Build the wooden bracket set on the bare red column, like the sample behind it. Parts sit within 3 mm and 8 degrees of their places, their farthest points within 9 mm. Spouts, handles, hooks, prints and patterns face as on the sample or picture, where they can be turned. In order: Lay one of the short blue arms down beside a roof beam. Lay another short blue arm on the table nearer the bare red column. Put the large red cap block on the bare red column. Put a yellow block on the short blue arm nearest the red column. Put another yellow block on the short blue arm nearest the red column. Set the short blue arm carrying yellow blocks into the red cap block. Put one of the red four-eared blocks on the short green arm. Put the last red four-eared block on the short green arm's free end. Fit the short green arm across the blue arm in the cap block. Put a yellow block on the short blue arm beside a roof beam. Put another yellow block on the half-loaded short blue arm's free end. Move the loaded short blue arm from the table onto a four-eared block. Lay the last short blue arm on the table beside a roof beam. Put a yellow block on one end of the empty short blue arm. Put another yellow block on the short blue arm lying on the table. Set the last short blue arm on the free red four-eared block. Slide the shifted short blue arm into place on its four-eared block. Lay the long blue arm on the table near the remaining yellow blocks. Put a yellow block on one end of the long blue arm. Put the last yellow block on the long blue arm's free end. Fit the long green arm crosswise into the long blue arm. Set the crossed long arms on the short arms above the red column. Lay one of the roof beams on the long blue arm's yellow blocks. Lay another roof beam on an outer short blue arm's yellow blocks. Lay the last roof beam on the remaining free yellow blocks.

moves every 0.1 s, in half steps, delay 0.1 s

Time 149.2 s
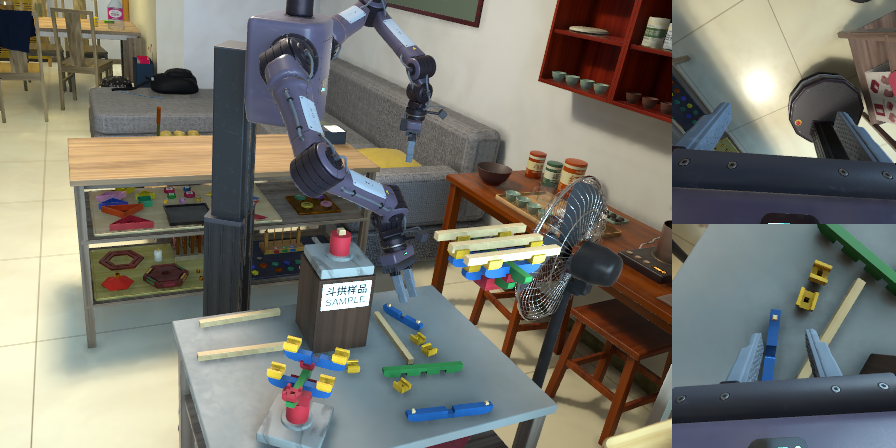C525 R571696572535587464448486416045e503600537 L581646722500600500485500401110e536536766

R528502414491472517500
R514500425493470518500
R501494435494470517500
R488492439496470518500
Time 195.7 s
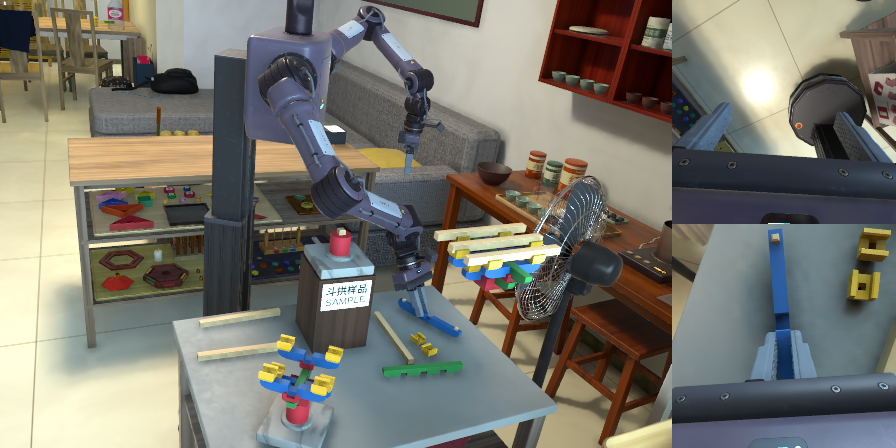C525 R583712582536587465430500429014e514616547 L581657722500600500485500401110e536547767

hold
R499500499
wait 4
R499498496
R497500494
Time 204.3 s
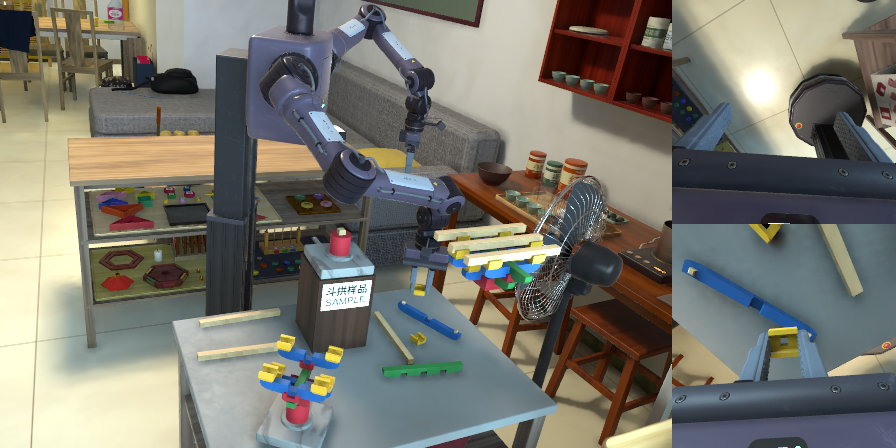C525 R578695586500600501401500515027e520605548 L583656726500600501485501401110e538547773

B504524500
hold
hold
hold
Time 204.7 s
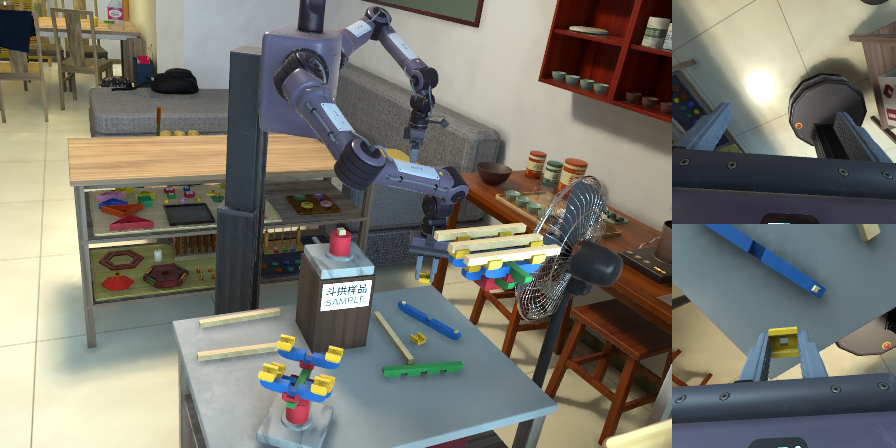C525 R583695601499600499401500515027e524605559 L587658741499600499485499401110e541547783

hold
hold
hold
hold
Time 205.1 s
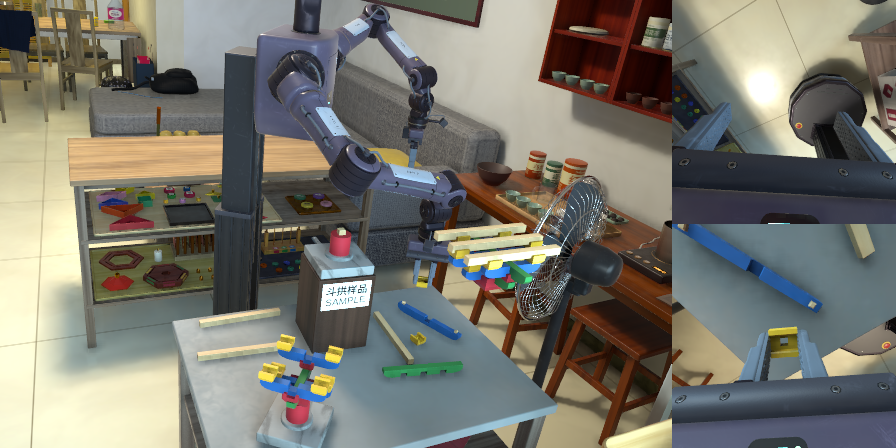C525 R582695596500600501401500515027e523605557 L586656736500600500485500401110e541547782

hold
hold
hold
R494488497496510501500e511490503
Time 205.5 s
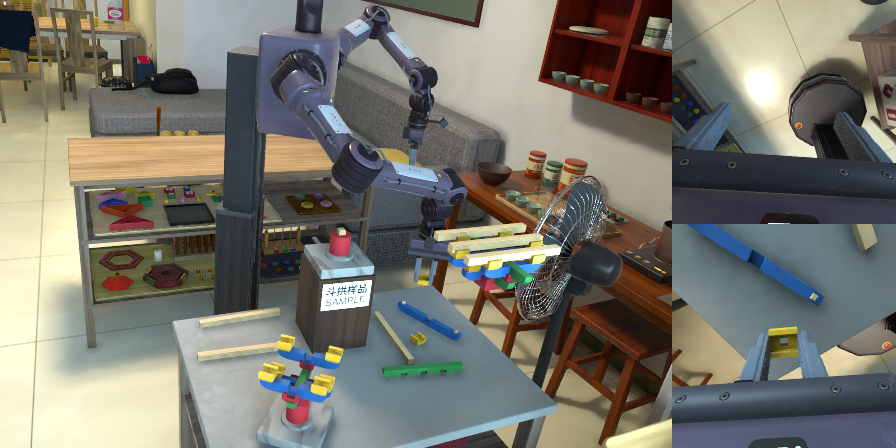C525 R582695598500600500401500515027e524605558 L586657738500600500485500401110e541547783

R490478496493520504500e518480502
R477486491490528504500e518476499
R465500484487532507500e514476497
R459508481487534507500e514480500
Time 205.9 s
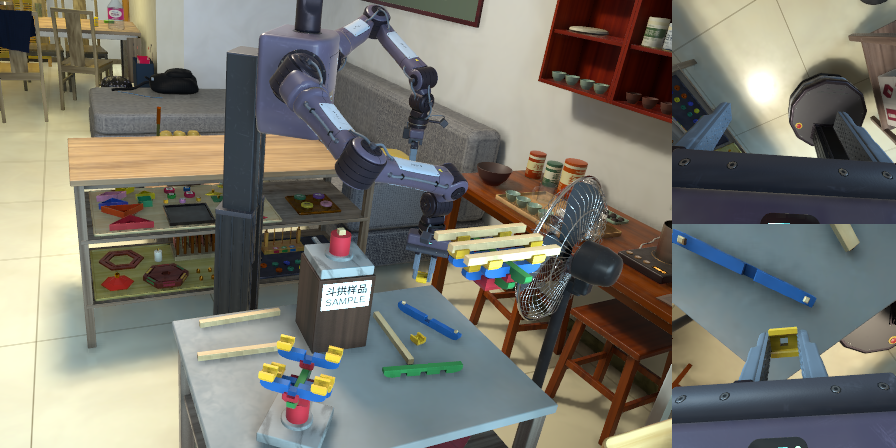C525 R580693597497600495404499529027e526601557 L586657738500600500485500401110e541548782

R459516481487534507500e516482504
R469526486487534507500e525488514
R482534490487534507500e534494526
R490534496489530506500e535498530
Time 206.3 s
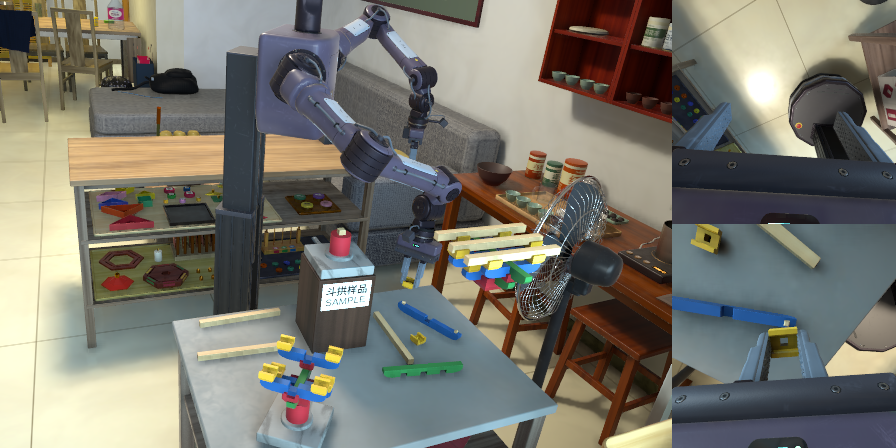C525 R572696593490599487415498553027e529597558 L586657738500600500485500401110e541547782

R494528500490524504500e529504530
R494524500494518503500e524502524
R496518499496512501500e517504520
R497508497497506500500e510504513
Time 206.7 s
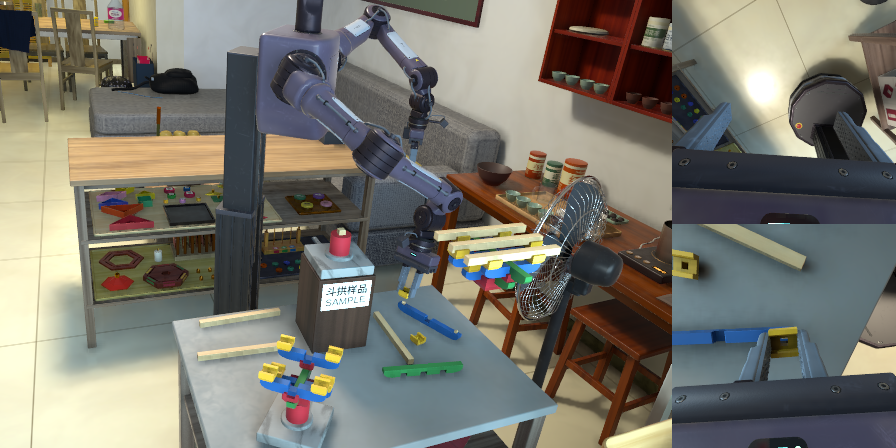C525 R570703593483597482427499568027e535597563 L587657738500600500485500401110e541547782

hold
hold
hold
R497504500
R499510501501500501500
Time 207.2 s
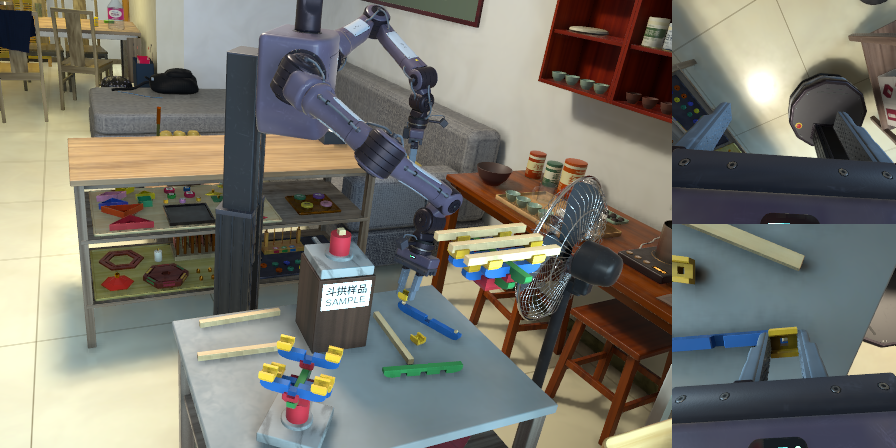C525 R570705592482597482429500570027e536597565 L586657738500600500485500401110e541547782

R499510501
R499508501
R497506500
hold
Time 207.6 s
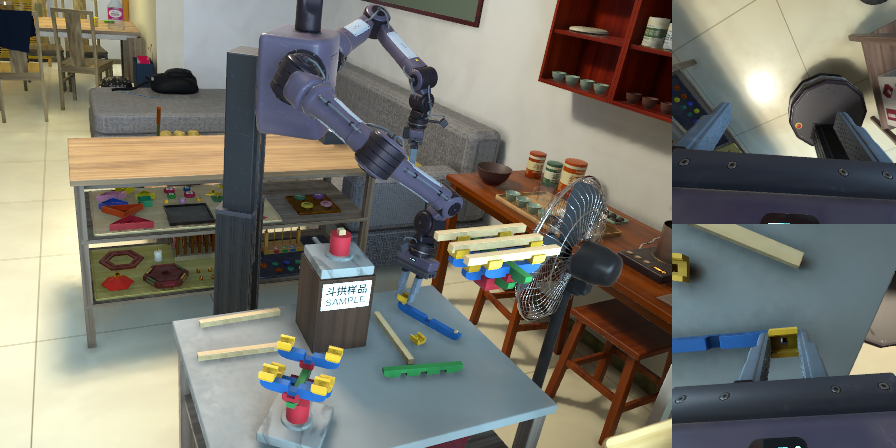C525 R570707593481597482429499570027e537599566 L586657738500600500485500401110e541547782

R499500499
hold
hold
R497498500500500500511
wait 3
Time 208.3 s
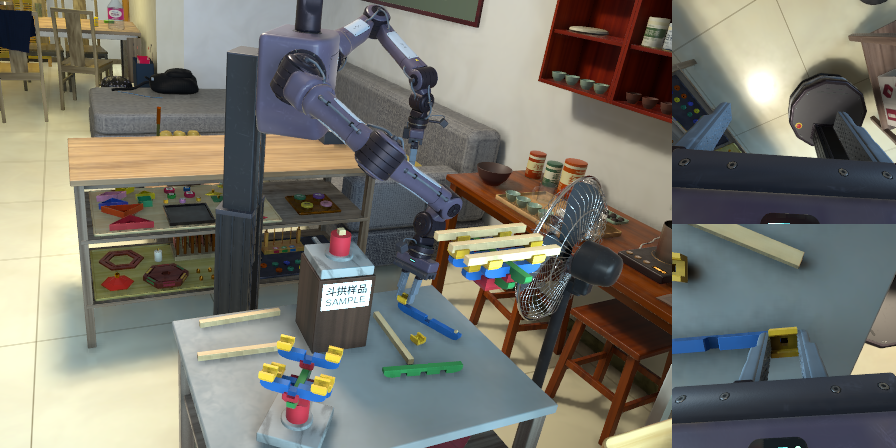C525 R570707593481597482429499570027e536599566 L586657738500600500485500401110e541547782

hold
hold
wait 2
R499474499e504484496
R499452499501498499475e507464487
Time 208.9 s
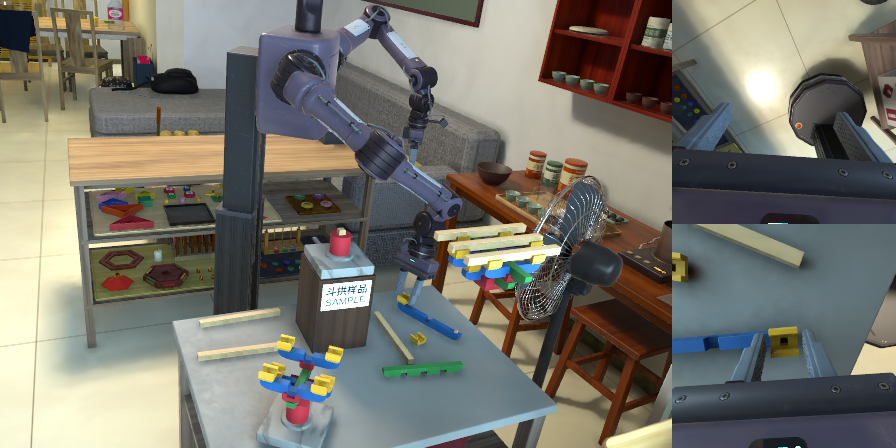C525 R570707593481597482429499570038e537599566 L586657738500600500485500401110e541547782

R499464499501490496500e506468489
R497486500501482496500
R499494499503472494500
R501494499504466493500
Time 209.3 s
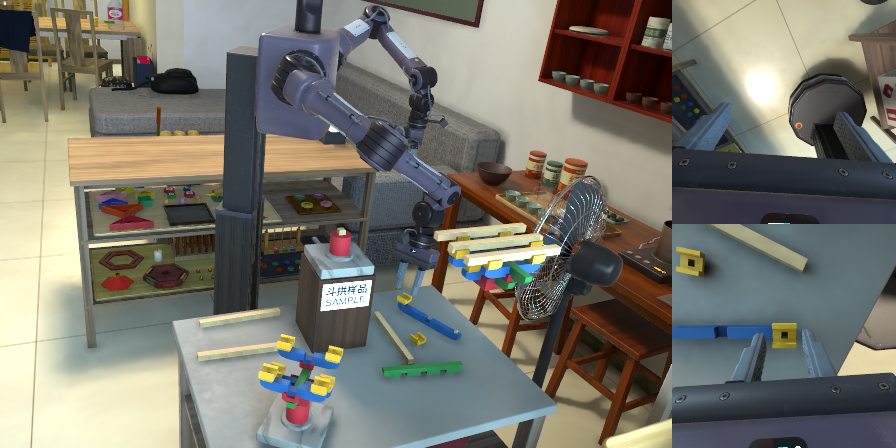C525 R571700593486597482422501562031e537593563 L586657738500600500485500401110e541548782

R497494500504464493500
R494496500503464492500
R494498500504466490500
R494498500506466492500
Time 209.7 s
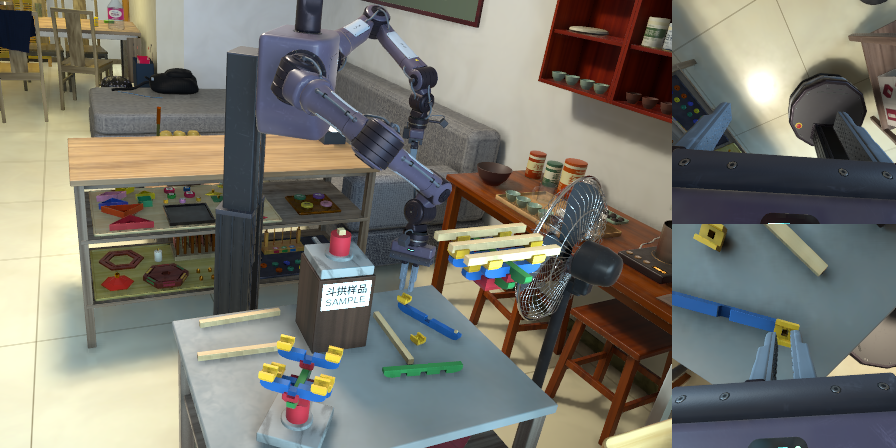C525 R570700593497598482408504539013e533590559 L586657738500600500485500401110e541548782

R496500501504464493500
R499504501503464492500
R497504500503470492500
R496504499503476494500e489490489
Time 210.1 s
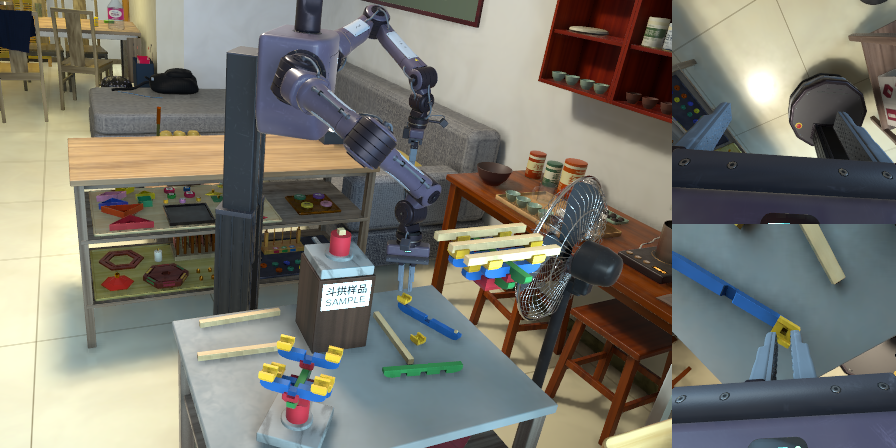C525 R570700593507599486401509513013e529589554 L586657738500600500485500401110e541548782

R497502500504480496500
R499502499503488497500
R497502497501494499500
R497500500
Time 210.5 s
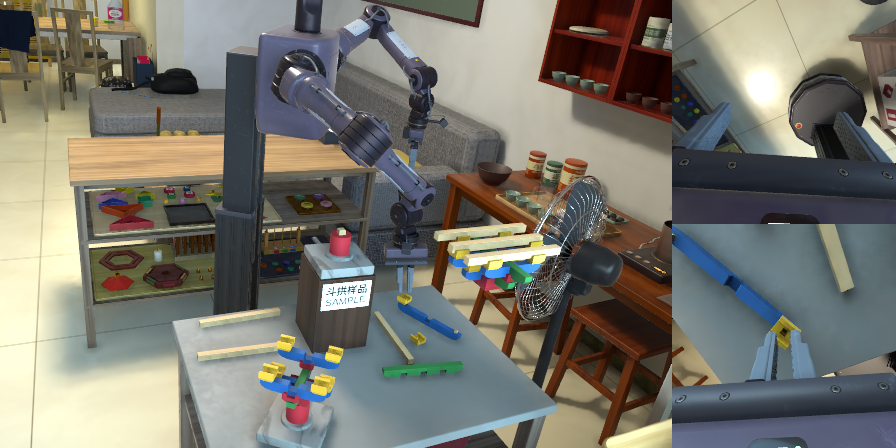C525 R570701593512599489401512500013e526587552 L586657738500600500485500401110e541547782

hold
hold
R499508501
R500518503497500500500
R500518503
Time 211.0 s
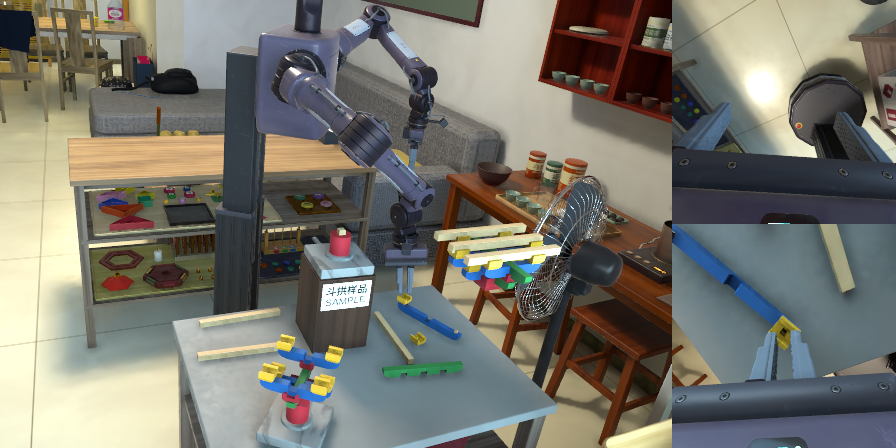C525 R570702593512599489401512500013e526588552 L586657738500600500485500401110e541547782

R499512501
R497510500
R496512501
R497516500
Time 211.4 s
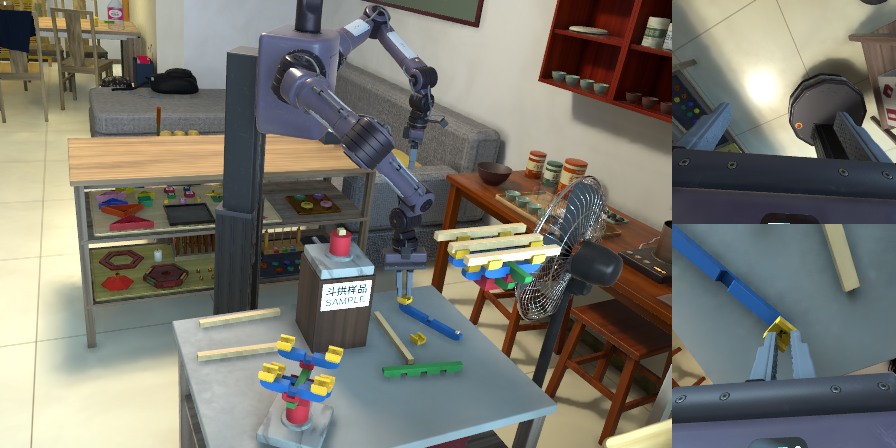C525 R570705594512599488401512500013e527590554 L586657738500600500485500401110e541547782

R500520497
R500522494
R499528493
hold
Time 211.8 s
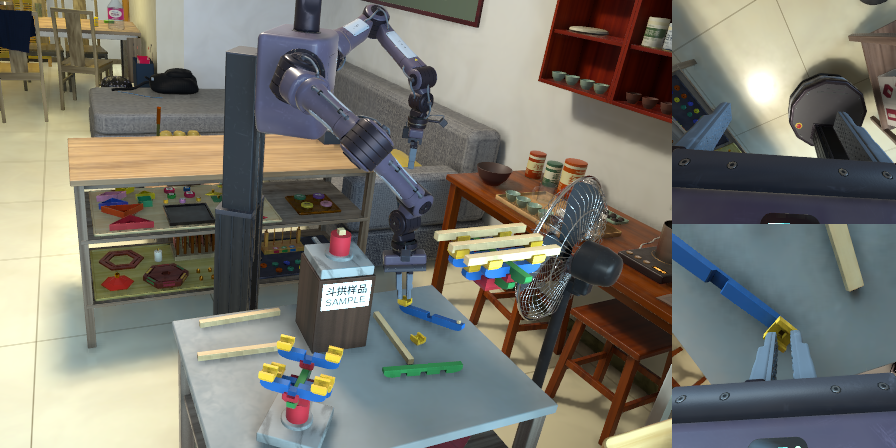C525 R570706594513598488401513499013e528591554 L586657738500600500485500401110e542547782

hold
hold
R496528493
R496526493
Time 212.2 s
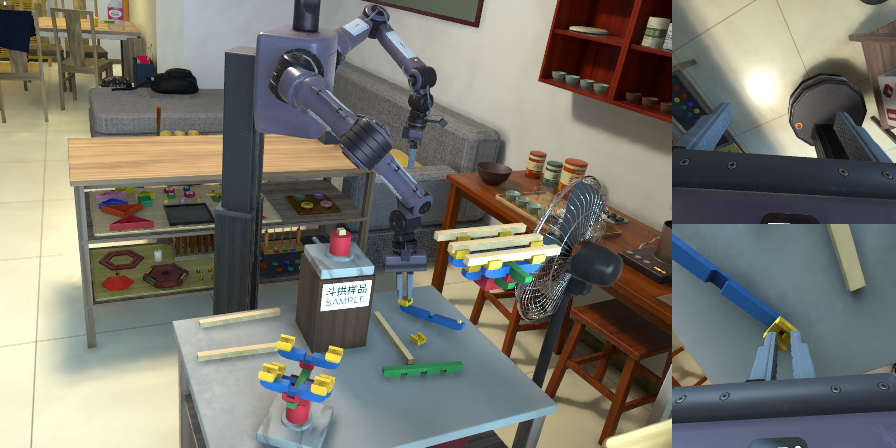C525 R571706594513598487401513500013e528591554 L586657738500600500485500401110e542547782

R496514493501500501500
R497502494
R499498493507500507500
R501496493517500514500
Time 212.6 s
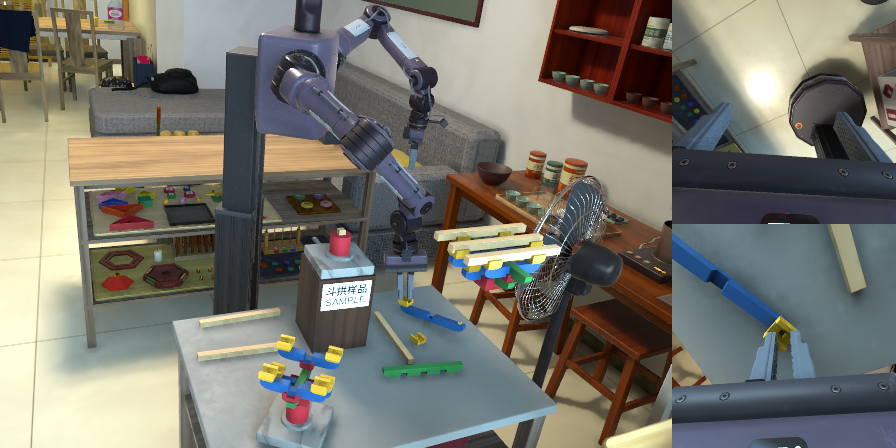C525 R571706593512599489401512499013e528591554 L587657738500600500485500401110e542547782

R500496494518500516500
R499492496515500516500
R500472497
R500452497503498503531e501470493
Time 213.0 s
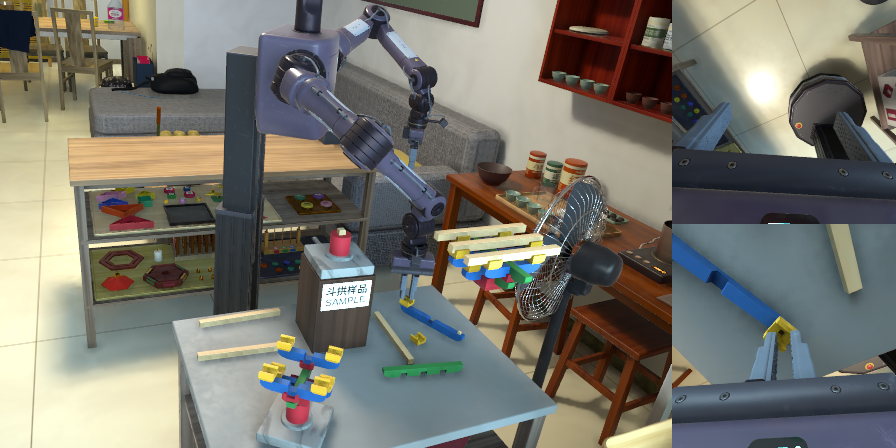C525 R572705592500600500400500500013e527589553 L586657738500600500485500401110e541547782

R500444489496492499500e499464490
R500450475492482497500e492472489
R503466446489474497500e487476487
R507484421487470496500
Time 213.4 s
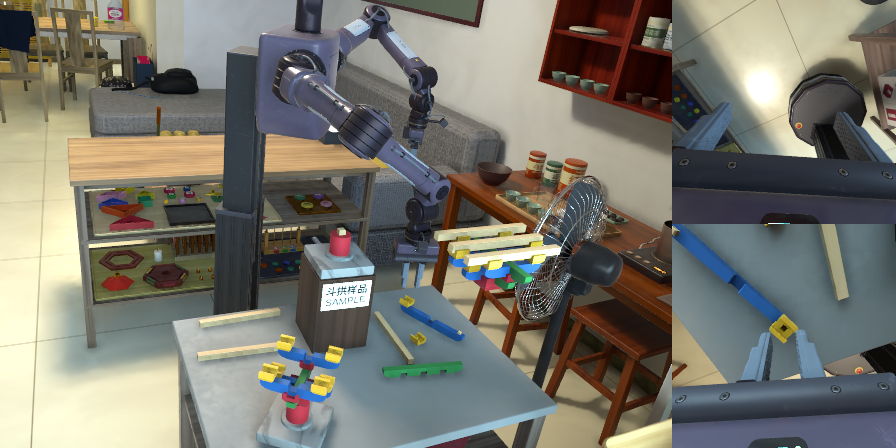C525 R573693588502600497400501490032e525583550 L586657738500600500485500401110e541547782

R508496408484468496500
R508502405484466496500
R508510408484466496500
R505518417484468496500
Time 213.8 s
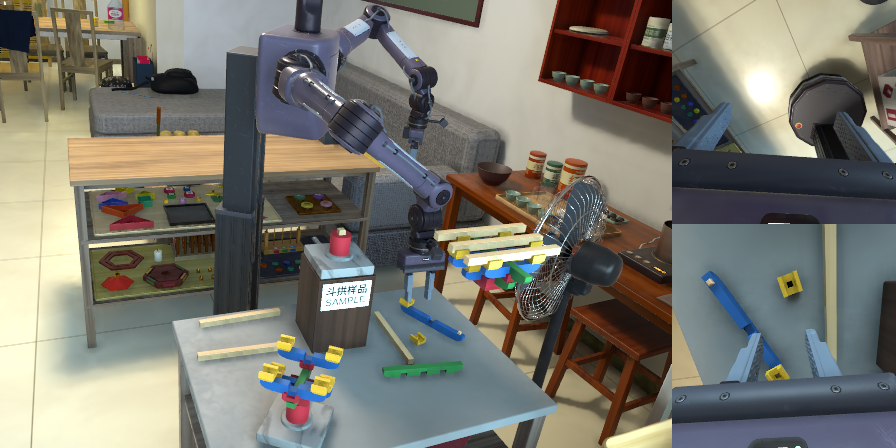C525 R575693568507599486406502465044e520579546 L586657738500600500485500401110e541547782

R505532439487472496500
R503544463490476496500
R502542484492484497500
R500530494496492499500e507522507
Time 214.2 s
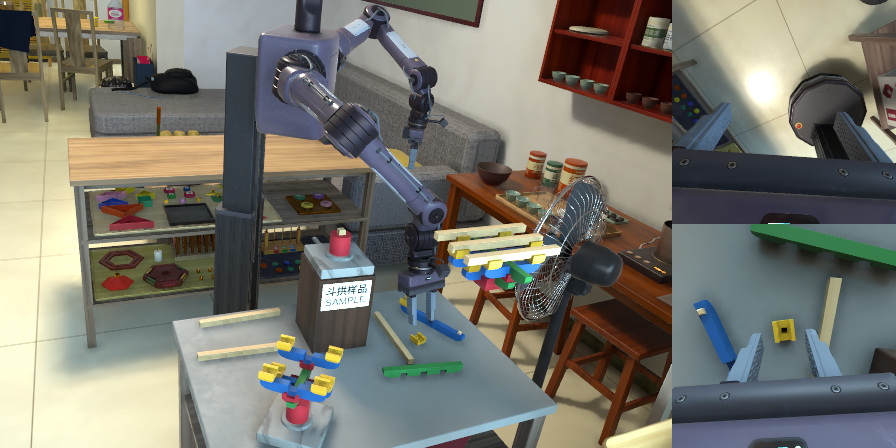C525 R576701556513597480415500447044e518581546 L586657738500600500485500401110e541547782

R500514500499496499500
hold
hold
hold
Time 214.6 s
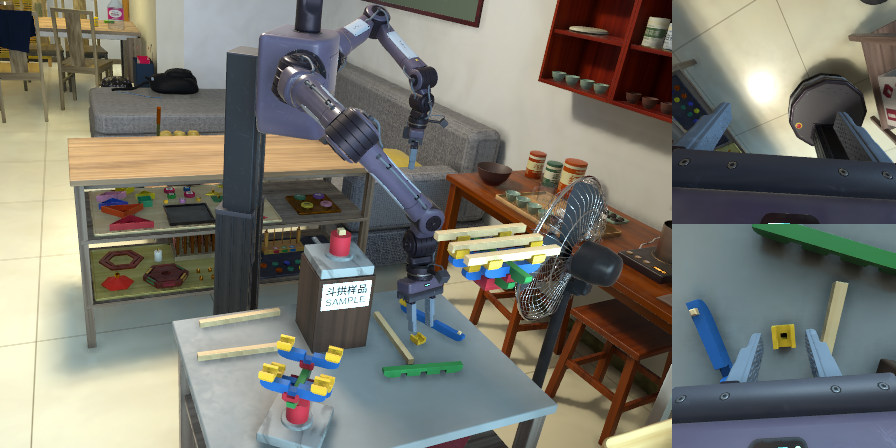C525 R576704555514597479417500445044e518584546 L586657738500600500485500401110e541547782

R497516503
R497534506
R497538506
R499532501499500499460
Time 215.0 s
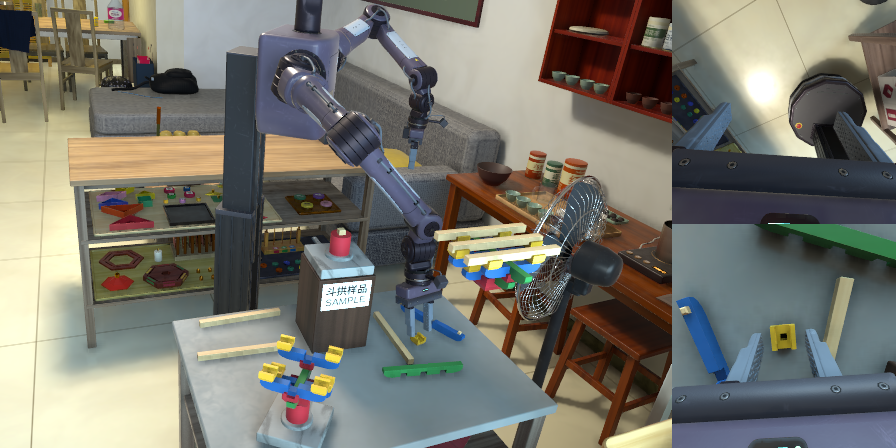C525 R576709556514597479417500445044e520586548 L586657738500600500485500401110e541547782

R499524501499500499460
R497514500500500500460
R497506500
hold
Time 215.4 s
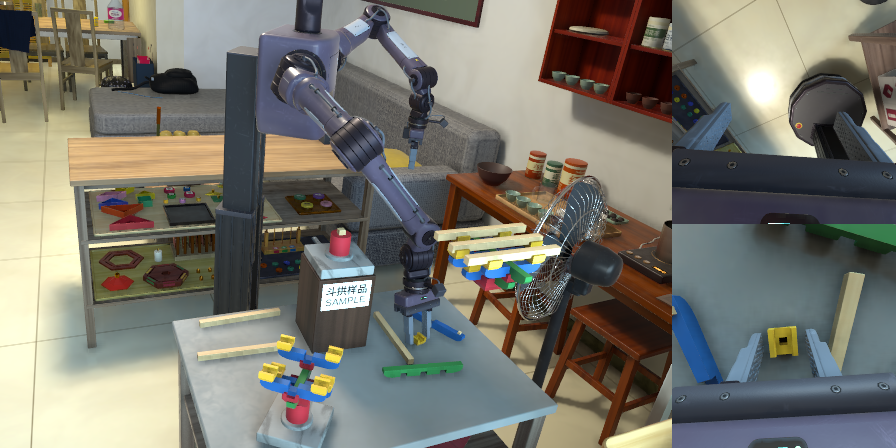C525 R576714556514597478417500445042e522589549 L586657738500600500485500401110e541547782

R499498501500500500465
hold
R500498500
hold
hold
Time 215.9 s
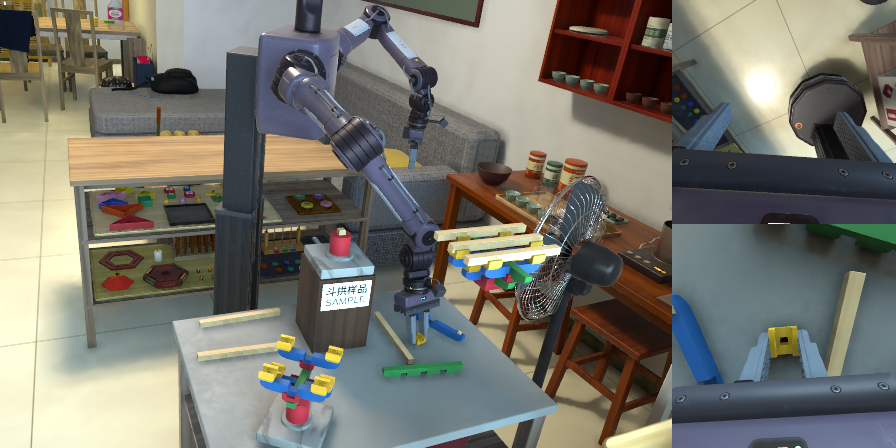C525 R576714556514597478417500445027e522589550 L586657738500600500485500401110e541547782

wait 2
R497486500
R497470500
R499456501
R500448500
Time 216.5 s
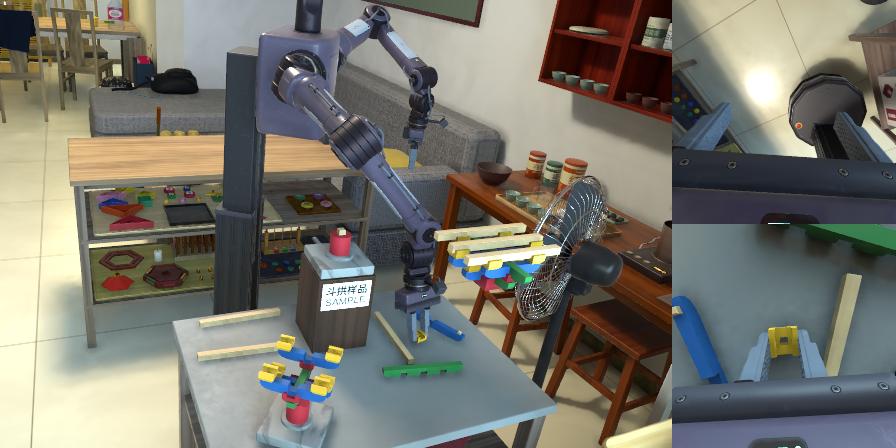C525 R576711556514597478417500445027e521588548 L586657738500600500485500401110e541547782

R504446501500496500500
R518450504500490500500
R547464510500488500500
R575482516500486500500e555496530
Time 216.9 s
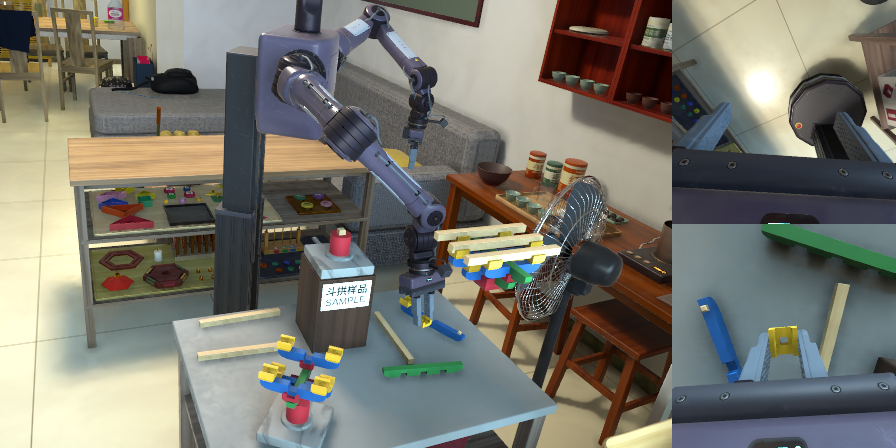C525 R578700557515597479419500442027e517582546 L586657738500600500485500401110e541547782

R586494519500484500500
R586502519499484499500
R565516515499486499500
R544526510500488500500
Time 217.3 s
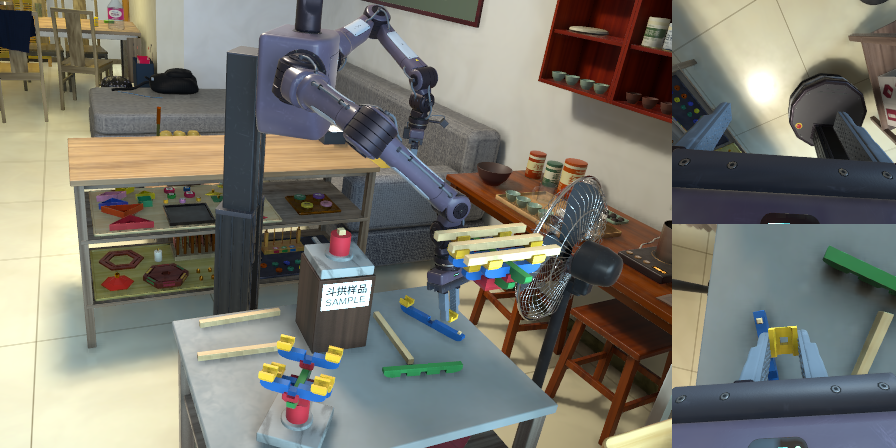C525 R596698560517597481426500433027e530583553 L587657738500600500485500401110e541547782

R520530503500492500500
R506524500501496499500
R497514497
hold
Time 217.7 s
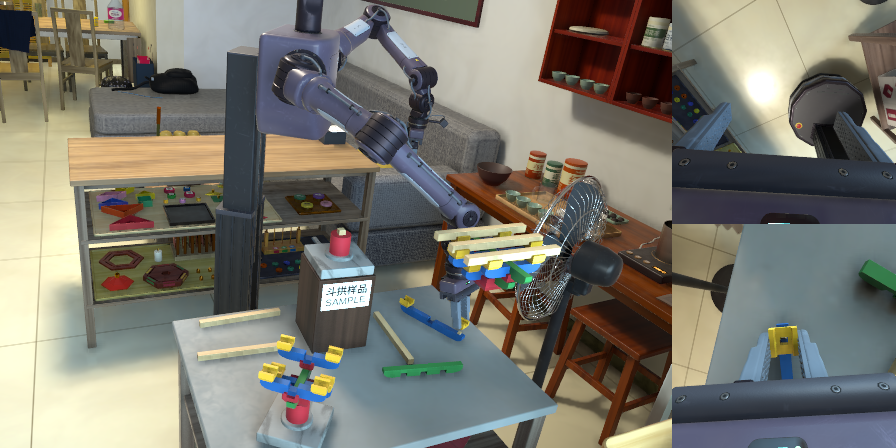C525 R603704562518597482431500428027e535588559 L586657738500600500485500401110e541547782

hold
hold
R500504503
R500510503499500501500
